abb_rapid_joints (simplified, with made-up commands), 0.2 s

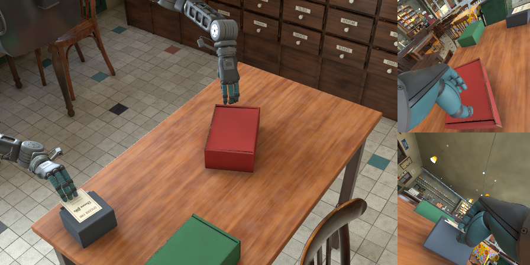R joints -32 37 -19 112 86 47 -59, 425 -317 880, 80 -17 -57, 56 -13 82, 10, tips 15 29 124, 21 53 126, 4 54 125, -12 52 122. L joints 44 49 -48 88 76 -58 -22, 601 252 956, -1 -1 -100, -69 72 0, 41, tips 15 -18 124, 21 -73 125, 4 -74 125, -12 -75 122. Torso joints 425. Base. Camera 1324 -848 1914, -47 60 -65, 81 58 -5
T_ROB_R: MoveAbsJ [-31.7,36.7,-18.6,112.3,85.8,46.9,-58.7], v10, fine, tool0;
T_ROB_R: g_MoveTo 9.7;
T_ROB_R: Set_thumb [15.0,29.1,124.1];
T_ROB_R: Set_index [21.2,53.4,125.7];
T_ROB_R: Set_middle [3.7,54.2,124.9];
T_ROB_R: Set_ring [-12.2,51.6,122.0];
T_ROB_L: MoveAbsJ [44.4,48.7,-47.9,87.6,75.5,-58.3,-22.3], v10, fine, tool0;
T_ROB_L: g_MoveTo 40.8;
T_ROB_L: Set_thumb [14.8,-17.8,124.2];
T_ROB_L: Set_index [21.1,-73.2,125.3];
T_ROB_L: Set_middle [3.8,-74.0,125.5];
T_ROB_L: Set_ring [-12.5,-74.6,121.5];
Set_torso [425.2];
Set_base [0.0,0.0,0.0];

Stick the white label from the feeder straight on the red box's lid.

T_ROB_R: g_MoveTo 7.5;
T_ROB_R: Set_thumb [15.1,31.5,124.1];
T_ROB_R: Set_index [21.1,52.0,125.0];
T_ROB_R: Set_middle [3.7,51.4,124.9];
T_ROB_R: Set_ring [-12.2,49.8,122.0];
T_ROB_L: MoveAbsJ [46.8,46.5,-45.4,75.2,84.6,-60.9,-41.2], v300, fine, tool0;
T_ROB_L: g_MoveTo 33.0;
T_ROB_L: Set_thumb [14.8,-21.8,124.2];
T_ROB_L: Set_index [21.1,-68.2,125.2];
T_ROB_L: Set_middle [3.8,-69.0,125.5];
T_ROB_L: Set_ring [-12.5,-69.6,121.5];
Set_base [0.2,0.0,0.0];
